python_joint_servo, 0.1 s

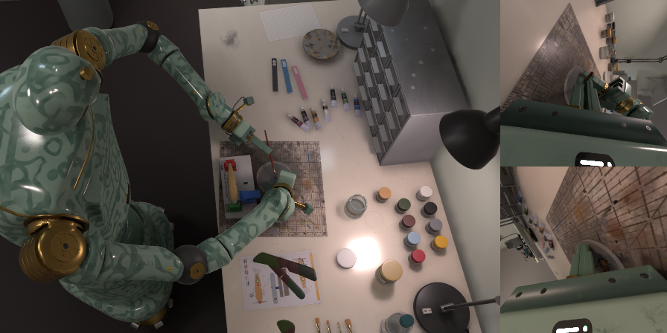R joints 58 2 -58 50 86 -50 -122, 611 79 18, 27 69 -67, -25 -63 -74, 0. L joints 39 49 -63 106 8 -26 125, 549 154 61, 76 -49 -43, 10 -56 82, 4. Torso joints 286. Base. Camera 422 -522 1354, 5 43 -90, 100 -6 3
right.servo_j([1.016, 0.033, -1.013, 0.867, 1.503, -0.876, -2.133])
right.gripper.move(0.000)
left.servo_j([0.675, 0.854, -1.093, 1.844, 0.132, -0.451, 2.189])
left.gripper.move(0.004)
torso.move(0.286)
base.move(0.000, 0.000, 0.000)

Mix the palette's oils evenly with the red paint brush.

right.servo_j([1.016, 0.025, -1.015, 0.848, 1.504, -0.878, -2.141])
left.servo_j([0.685, 0.813, -1.101, 1.846, 0.152, -0.508, 2.185])
left.gripper.move(0.000)
